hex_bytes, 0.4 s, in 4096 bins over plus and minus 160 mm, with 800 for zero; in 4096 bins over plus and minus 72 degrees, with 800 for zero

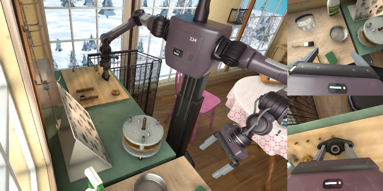R -214 800 1385, 0 100 0, 37 0 -93, 62. L 302 576 457, -56 83 -8, -13 1 99, 110. Base. Camera 836, 6 57 82, 99 -11 0

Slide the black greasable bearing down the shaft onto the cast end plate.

7FF7FC8007FC801801C65800800800800800800000800800800
